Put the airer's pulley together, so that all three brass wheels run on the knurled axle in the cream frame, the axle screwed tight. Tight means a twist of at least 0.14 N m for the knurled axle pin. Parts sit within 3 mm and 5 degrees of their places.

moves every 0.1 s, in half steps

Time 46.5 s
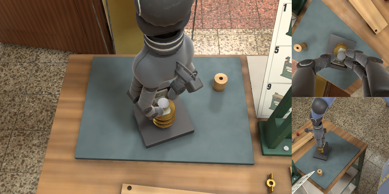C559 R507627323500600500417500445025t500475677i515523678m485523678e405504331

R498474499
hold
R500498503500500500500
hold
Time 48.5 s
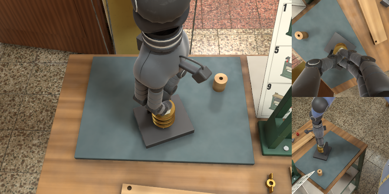C559 R507626323500600500436501423000t500495675i515507677m485506677e404503332

hold
R499514502499540502500
R499514502499580502500e495520489
R498514503499596502500e495522489
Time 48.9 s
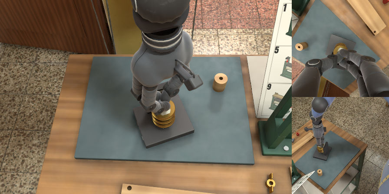C559 R507626323501600500413501451000t500495675i515506677m485506677e403504331

R498514503499598502500e496524488
R497514505500598503500e496524488
R497514505500598503500e496524488
R497514505500598503500e496524488
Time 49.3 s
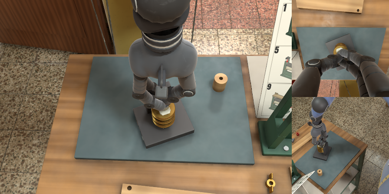C559 R507626323501600500402501520000t500495675i515506677m485506677e402507330

R497514508500598503500e496524488
R497514508500598503500e499524487
R497514508500598503500e499524487
R499514509500598503500e501522488
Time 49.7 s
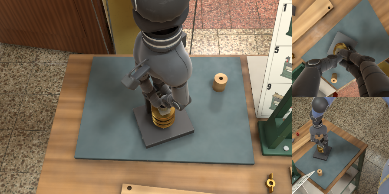C559 R507626323501600499439501579000t500494675i515506677m485506677e402510328

R500514507500600503500e502524487
R500514507502598501500e499524487
R500514507502598501500e499524487
R500514507503598502500e501524488
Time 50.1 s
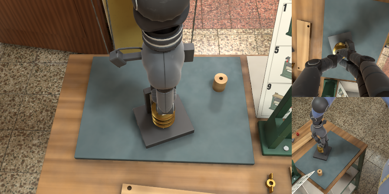C559 R507626323501600499505501600000t500494675i515505676m485506676e401512327

R500514507503598502500e498526489
R500514507502600501500e498526489
R500514507502598501500e498526489
R501514508502598501500e498526489
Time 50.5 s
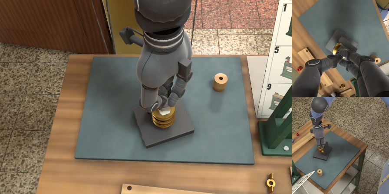C559 R507626323500600499569500572000t500494675i515505676m485506676e402515326

R501514508502598501500e497522490
R501514508502598501500e502494501
R503514507503594500500e502490504
R503514507501594498500e497508498
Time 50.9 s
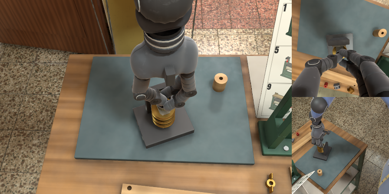C559 R507626322500600499600500510000t500494675i515505676m485506676e403513327

R503514507501596498500e493524493
R501514506500596500500e493526490
R503514507502598501500e491526489
R503514507500598500500e493526490
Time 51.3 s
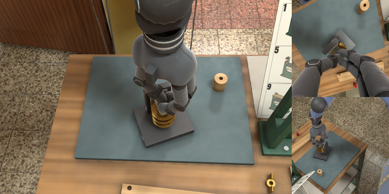C559 R507626322500600500582500443000t500495674i515505676m485506676e402515326

R503514507500598500500e490528490
R503510507500582500500e493520493
R504500505501546498500e493498503
R504492505501502498500e498472513
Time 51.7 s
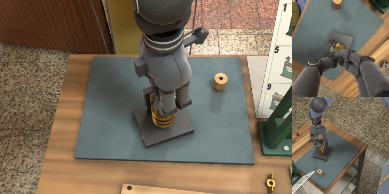C559 R507626322500600500548500412000t500495675i515506677m485506677e402516326

R503492507500456500500e501466516
R503494507500424500500e497478510
R502496504501410498500m500495498
R500498503501404498500e498490506
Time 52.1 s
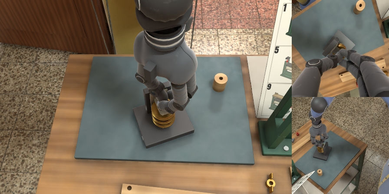C559 R507625323500600500587500451000t500495675i515506677m485506677e403510328

R500498503500404500500
R502498504500404500500e501488506
R502498504500402500500
R501498506500402500500t500503499i500498499m500498499e499490504
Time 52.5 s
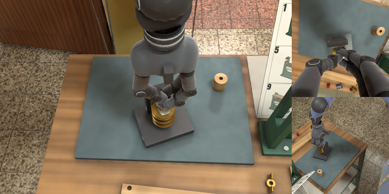C559 R507625323500600500598500521000t500495675i515506677m485506677e403507330

R501498506501404498500t500500501i500501500m500500501
R500498503501404498500e498490506
R500498503500402500500t500501500
R500496503500402500500t500500499m500499499e501486508
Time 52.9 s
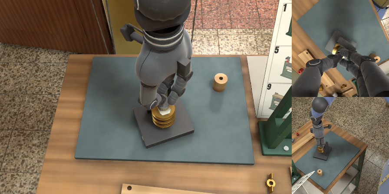C559 R507625323500600500559500580000t500494676i515508677m485507678e404504331

R499498504500404500500
R500496503500404500500i500499500
R500496503500404500500t500501500e495508497
R500498503500406500500
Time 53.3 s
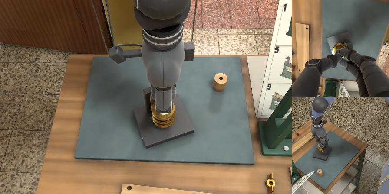C559 R507625324500600500501500600000t500494675i515507677m485507677e404502332

R499500502500406500500e498496503
R500498503500406500500
R500496503500404500500e500488507
R500498503501402498500
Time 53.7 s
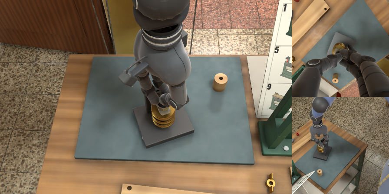C559 R506625323500600500429500571000t500494676i515507677m485507677e405500333

R500498500501402498500e500488507
R500498500500404500500
R502496501500402500500
R502498501500404500500e503488507
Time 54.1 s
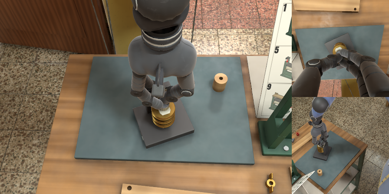C559 R506625323500600500400500507000t500494676i515507677m485507677e406497335

R500498500501402498500
R502498501501402498500e504488508
R502496501500402500500
R502496501500404500500
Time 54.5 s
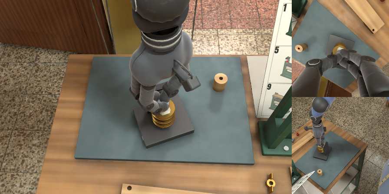C559 R506625323500600500420500439000t500494676i515507677m485507677e407493337

R503498502500402500500e507488507
R503498502501402498500
R503496502501404498500e506484509
R502496501500406500500
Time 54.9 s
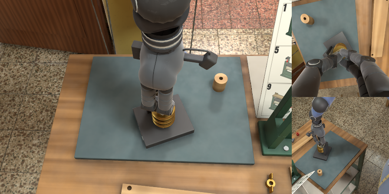C559 R506625323500600500480500402000t500494676i515507677m485507677e409490339

R502498501500434500500
hold
R502498501500496500500
hold
hold
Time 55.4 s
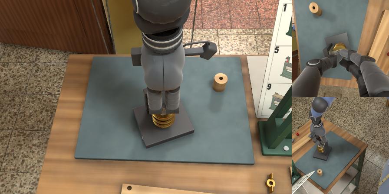C559 R506625322500600500501500400000t500494676i515507677m485507677e410488339

R502506504
R502516504500502500500
R500516503500532500500t500502500i500499500e484546471
R500516503500570500500t500505498i500496499m500496499e477558467
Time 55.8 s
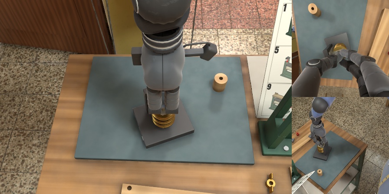C559 R507626323500600500492500400000t500495675i515508677m485508677e409491337

R499516502499594502500t500507497i500494498m500493498
R499516504499598502500
R499516504499598502500
R499516504500600500500e490528486
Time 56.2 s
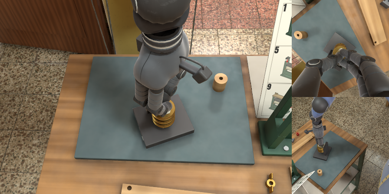C559 R506626323500600500431500428000t500495675i515507677m485507677e406498334

R498516506500600500500e494524488
R498516506500598503500e493526485
R498516506500598503500e494528484
R500516507499598502500e494528484
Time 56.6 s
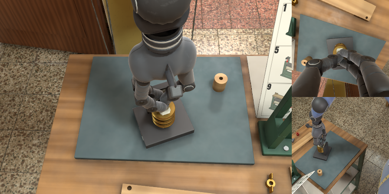C559 R506626323500600500400500491000t500495675i515507677m485506677e405501333

R499516509500600500500e493528485
R499516509502598501500e493526485
R499516509502598501500e495526487
R501516508500594503500e501514491
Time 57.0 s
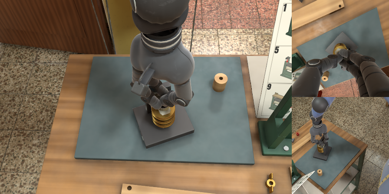C559 R506626323501600500420501559000t500495675i515506677m485506677e403503331

R501516508500594503500e505510493
R501516508502598501500e501516491
R501516508502598501500e496524488
R501514508502598501500e498526486
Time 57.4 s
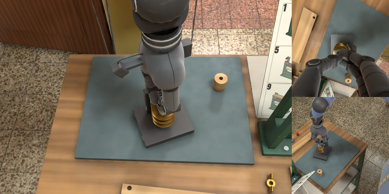C559 R506626323501600499477501597000t500495675i515506677m485506677e404504331

R503514507502598501500e498526486
R503516507502598501500e500526486
R503514507502598501500e498528486
R503514507502598501500e496530485
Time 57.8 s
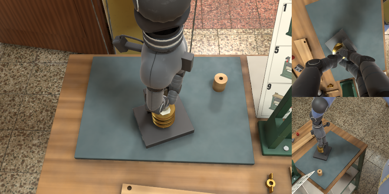C559 R507626323500600500547500588000t500495675i515506677m485505677e403507329

R502516504502598501500e495528487
R502516504500598500500e495528487
R501516506500600500500e496528488
R501516506502598501500e492528487
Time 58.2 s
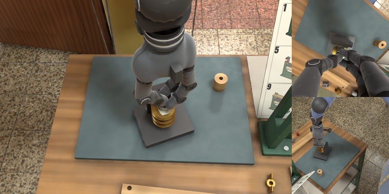C559 R507626323500600499593500536000t500495675i515506677m485505677e403510328

R501516506502598501500e494528488
R501516506500598500500e494528488
R501514506500598500500e491528489
R501514506501598498500e493528490
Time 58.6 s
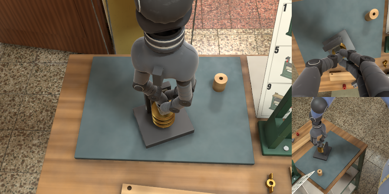C559 R507626322500600499594500465000t500495675i515506677m485505677e403513327

R501514506501596498500e490528490
R501514506500598500500e491528489
R501510506502578501500e495516494
R503498507502538501500e498494503
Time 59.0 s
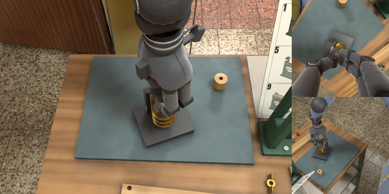C559 R507626322500600499558500418000t500495675i515506677m485506677e402515326

R503492507500490500500e496484509
R503494507501442498500e494486508
R501494506501414498500t500505497i500496498m500496498
R500496503500404500500e499490504
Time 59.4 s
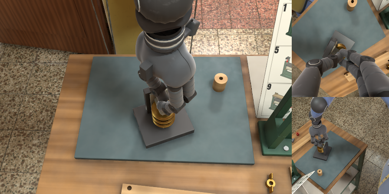C559 R507625323500600500577500437000t500495675i515506677m485506677e402511327

R500498503500402500500
R502498504500400500500t500507497i500495498m500495498e499490504
R502498504501402498500
R501498506500404500500e501488506
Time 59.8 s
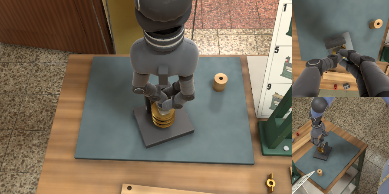C559 R507625323500600500600500504000t500495675i515506677m485506677e403509329

R501498506500402500500t500501500i500499500m500499500
R502496504500402500500t500500501i500501500m500501500e503488507
R500498503500404500500
R500498503500402500500t500500499e500488507
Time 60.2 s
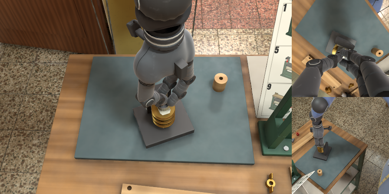C559 R507625323500600500573500569000t500494676i515507677m485507678e404506330

R499498504501402498500t500500499
R499498504500404500500i500499500m500499500e500488507
R498498503500402500500t500501500
R500498503500402500500e503488507
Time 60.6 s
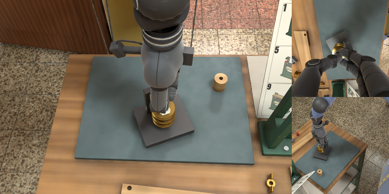C559 R506625324500600500509500600000t500494675i515507677m485507678e404503332

R502498501500402500500
R500498503500404500500e503488507
R500498503500404500500
R499496502500402500500e501488506
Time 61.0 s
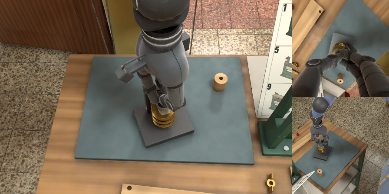C559 R506625324500600500441500581000t500494676i515507678m485507678e405499333

R500496500500404500500
R502498501501404498500e503488507
R502498501501402498500
R500496500500402500500
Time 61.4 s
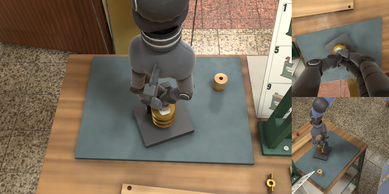C559 R506625323500600500402500522000t500494676i515507678m485507678e406496335

R502498501500404500500e506488509
R502498501500404500500
R502496501500402500500e506486509
R502496501501402498500
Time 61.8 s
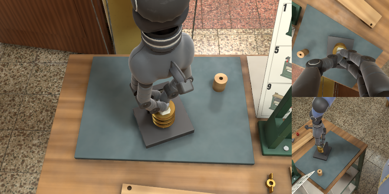C559 R506625323500600500412500453000t500494676i515507678m485507678e408493337

R502498501501402498500e507486507
R502498501500404500500
R503496502500402500500
R503498502500402500500e509488509
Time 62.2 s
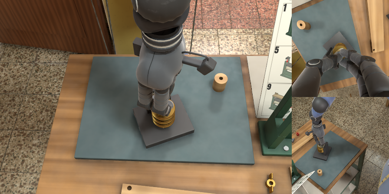C559 R506625323500600500466500406000t500494676i515507678m485507678e410489339

R503498502500418500500
R503498502500456500500
R500498503500486500500
hold
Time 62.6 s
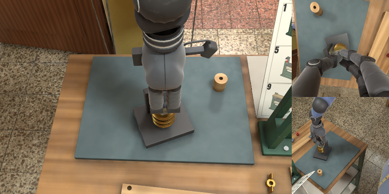C559 R507625323500600500503500400000t500494676i515507678m485507678e411487340

hold
hold
R500508503
R500518503500508500500
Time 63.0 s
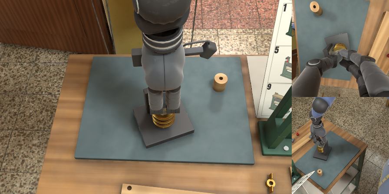C559 R507626323500600500503500400000t500494675i515507677m485507678e411487340

R500516503500540500500e482550467
R500516503500576500500t500504499i500497499m500497499e478560462
R499516502500594500500t500507497i500494498m500494498e483546473
R499516504500598500500e490532483
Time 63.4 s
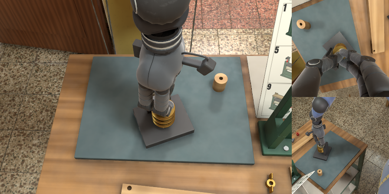C559 R506626323501600500451500413000t500495675i515506677m485507677e407494336

R499516504500600503500m500494498
R498516503500600503500
R498516506499598502500e492528484
R498516506499598502500e492524487
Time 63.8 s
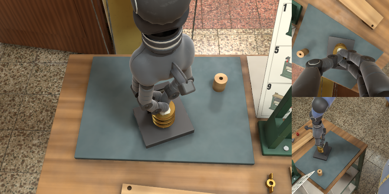C559 R506626323501600500405500468000t500495675i515506677m485506677e406498334

R498516506499600502500e496526485
R498516506500598503500e494526484
R498516506502598501500e496526485
R499516509502598501500e496526485
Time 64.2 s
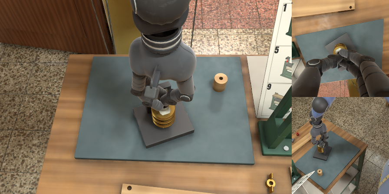C559 R506626323501600500407501538000t500495675i515506677m485506677e404501332

R499516509500598503500e496528485
R500516510500598503500e499528484
R501516508500598503500e499526484
R501516508502596501500e503510492
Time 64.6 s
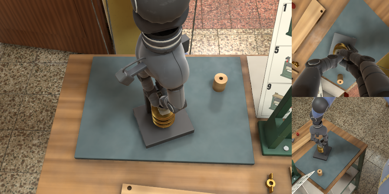C559 R506626323501600499455501589000t500495675i515505677m485506677e404504331

R501514508502596501500e503508495
R501514508502598501500e501516491
R503514507502598501500e499524487
R503514507502598501500e499528484
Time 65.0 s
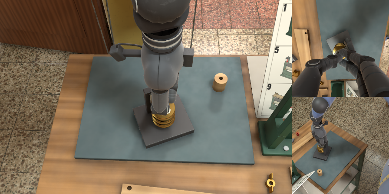C559 R507626323500600499524501597000t500495675i515505677m485506677e404505331

R503514507502598501500e499528484
R503514507502600501500e498528486
R503516507502598501500e495528487
R504516505502598501500e495528487
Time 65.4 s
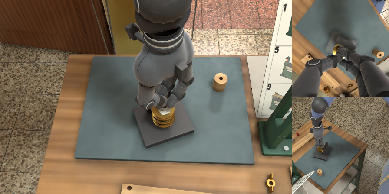C559 R507626323500600499576500565000t500495675i515505677m485505677e403507329

R504514505500600500500e495528487
R504514505500600500500e492528487
R502516504501598498500e491528489
R502516504501598498500e491528489
